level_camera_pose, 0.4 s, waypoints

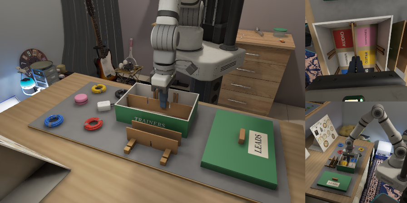R 36 392 594, 0 100 0, -36 0 -93, 2. Camera 456, 0 54 84, 100 1 0
R509598398500600500464500407002

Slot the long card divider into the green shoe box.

R509600398500600500464500407000
